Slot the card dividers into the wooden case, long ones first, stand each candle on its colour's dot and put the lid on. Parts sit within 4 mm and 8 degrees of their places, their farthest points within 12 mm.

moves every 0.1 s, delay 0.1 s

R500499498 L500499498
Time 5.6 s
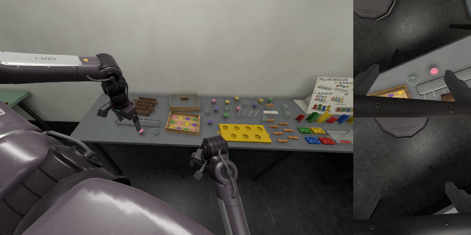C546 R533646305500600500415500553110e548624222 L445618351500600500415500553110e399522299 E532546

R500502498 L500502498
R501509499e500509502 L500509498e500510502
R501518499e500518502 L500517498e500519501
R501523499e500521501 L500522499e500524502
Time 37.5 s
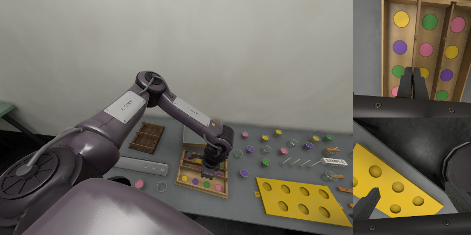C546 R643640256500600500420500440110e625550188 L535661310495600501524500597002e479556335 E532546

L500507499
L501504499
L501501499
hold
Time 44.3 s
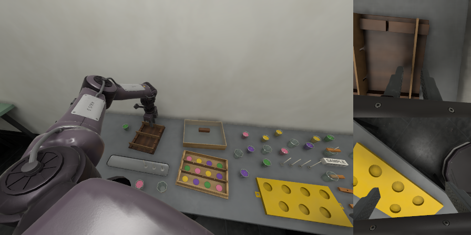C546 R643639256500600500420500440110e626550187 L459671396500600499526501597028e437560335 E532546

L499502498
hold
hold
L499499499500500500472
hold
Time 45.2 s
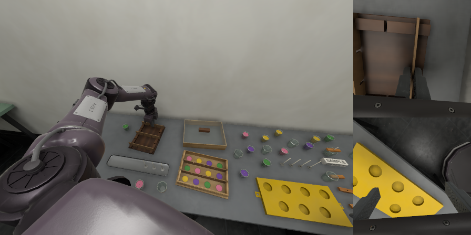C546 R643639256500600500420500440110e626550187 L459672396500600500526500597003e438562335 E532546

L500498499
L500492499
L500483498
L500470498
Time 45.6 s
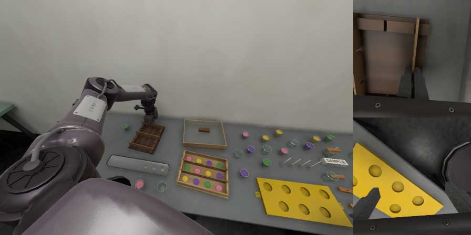C546 R643639256500600500420500440110e626550187 L459671396500600500526500596002e438561335 E532546

L504461495
L513463486500503500500e489478499
L523472477500506500500
L531483470500510501500
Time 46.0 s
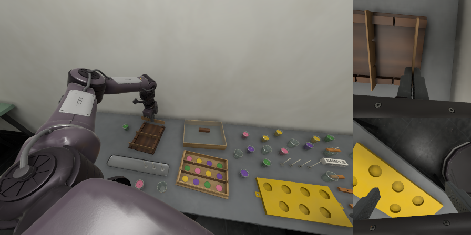C546 R644639256500600500420500440110e626550187 L462657393500600500528500596002e431552334 E532546

L535492466500513501500
L534497467499516501500
L532499470500517500500
L530500472500517500500e511497504
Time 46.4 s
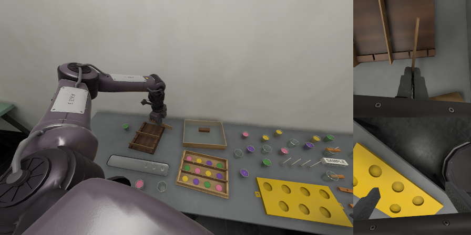C546 R644639256500600500420500440110e626550188 L477652380499600500546500589002e430549333 E532546

L528500473500517500500e516495505
L528499473500518500500
L528499473500518500500
L528500473500517500500
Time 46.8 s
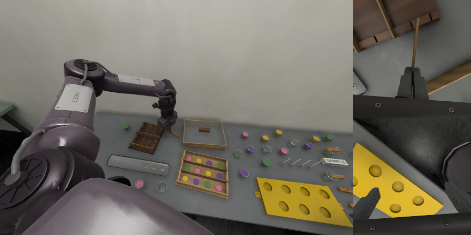C546 R643639256500600500420500440110e626550188 L490652368499600501568500573002e434547335 E532546

L528500473501517500500
L528500474501517500500
L528499474500517500500
L527499473500518500500e526496504
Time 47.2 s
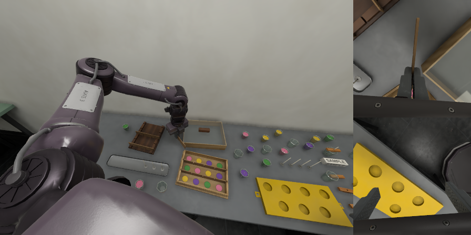C546 R643639256500600500420500440110e626550188 L503652356498600503585500552002e442547337 E532546

L527500473501517500500
L528500473501517500500
L528500474501517500500
L528499474501518500500
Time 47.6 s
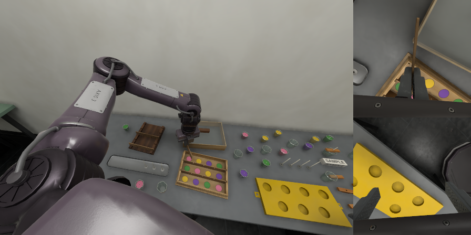C546 R643640256500600500420500440110e626550188 L516653345499600504596500527002e453547338 E532546

L527499473500518500500
L528499472500517500500e534498496
L530500471501517499500
L534499469501516499500
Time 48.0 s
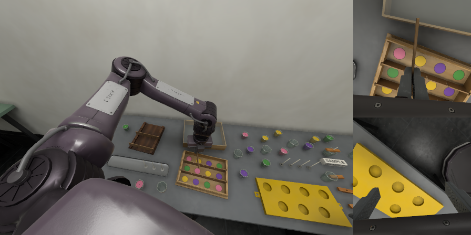C546 R643639256500600500420500440110e626550188 L530653333500600505600500500002e466546338 E532546

L536500467500513500500
L534507467500510500500
L530512471500507499500
L519513482
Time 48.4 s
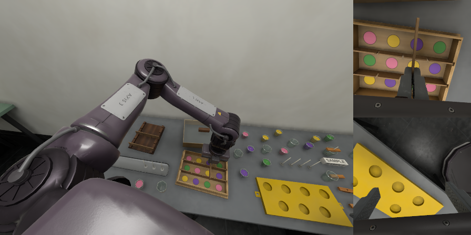C546 R643639256500600500420500440110e625550188 L546654319501600506598501479002e483548334 E532546

L507513491500501500500
L500508497
hold
L499499501
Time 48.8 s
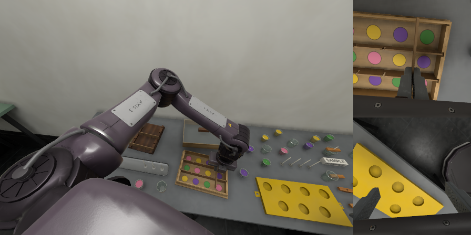C546 R643639257500600500420500440110e625550188 L551659314501600506597501476002e490552331 E532546

hold
L499500499
L499505499501500499500
L498510500
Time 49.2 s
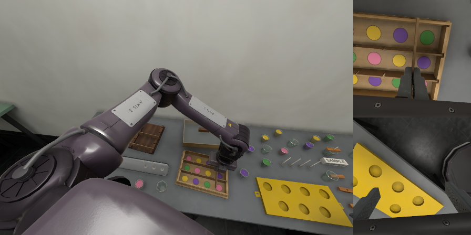C546 R643639257500600500420500440110e625550188 L551659314501600506597500476002e490552331 E532546

L498511500e506505497
L498509499
L498505498
L498501497
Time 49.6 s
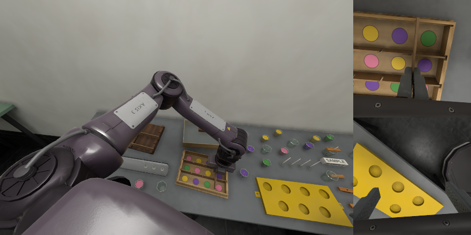C546 R643639256500600500420500440110e625550188 L551664314502600506597500476002e491554330 E532546

L498499496
L498500497
L498501499
L498503500
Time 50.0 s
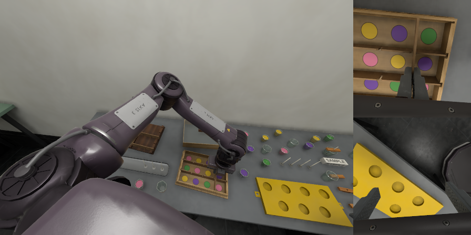C546 R643639256500600500420500440110e625550188 L551664313502600506597500476002e491554330 E532546

L499508500498500501500
L499512500496500501500
L498514500496500501500
L498514500497500500500
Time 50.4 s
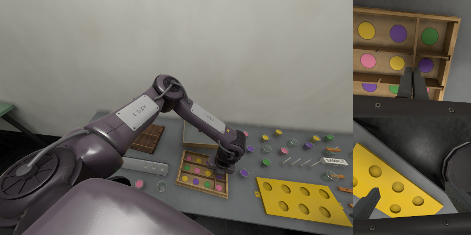C546 R643639257500600500420500440110e625550188 L551668313500600502597500476002e492558330 E532546

L498511500
L498508499
hold
hold
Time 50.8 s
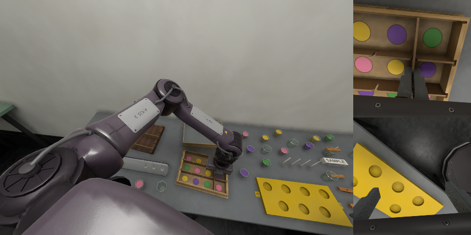C546 R643639257500600500420500440110e625550188 L551672313500600500597500476002e492560329 E532546

hold
L499501499500500500526
hold
hold
hold
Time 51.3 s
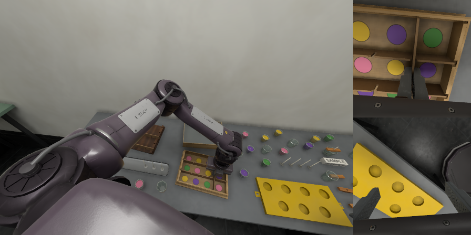C546 R643639256500600500420500440110e625550188 L551672313500600500597500476002e492560329 E532546

hold
hold
L498499500
hold
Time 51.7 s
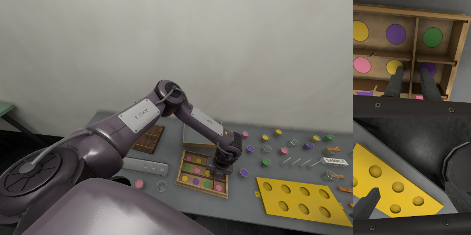C546 R643639256500600500420500440110e625550188 L551673313500600500597500476028e492560329 E532546

L498495500
L499489500
L499478500
L497466501500499500500
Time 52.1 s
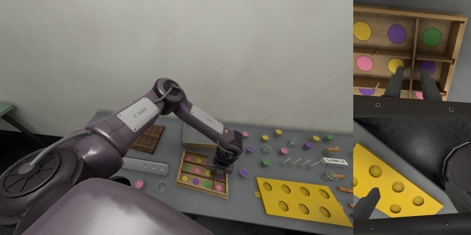C546 R643639256500600500420500440110e625550188 L551669313500600500597500476028e492559330 E532546

L489463505500497500500
L478468512500495500500e477477511
L468477519500492500500
L461488523500488500500
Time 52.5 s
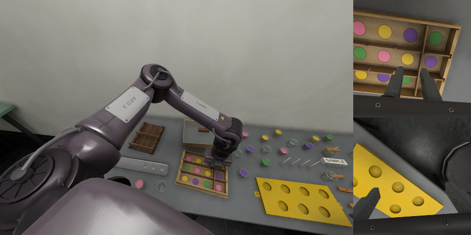C546 R643640257500600500420500440110e625550188 L543654318501600501599500484028e480548335 E532546

L460496523500485500500
L464498522500484501500
L468499520500483501500
L470499518500483500500
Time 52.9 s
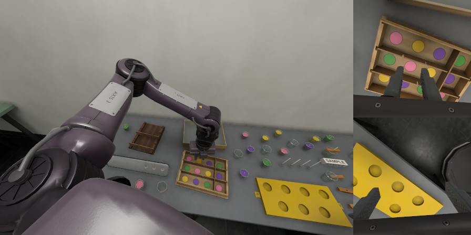C546 R643640256500600500420500440110e626550188 L527653328500600501600500509028e463548338 E532546

L469500517500483500500
L469500519500483500500e471497500
L469499519500483500500
L469499518500483500500
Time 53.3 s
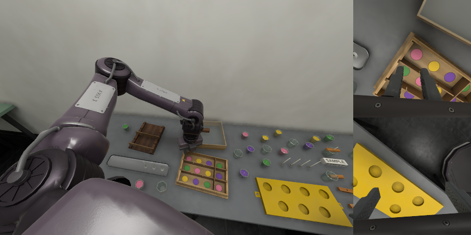C546 R643639256500600500420500440110e626550188 L516653335500600501595500531028e452547339 E532546

L469500518500483500500
L469500518500483500500
L469499518500483500500
L469499519500483500500
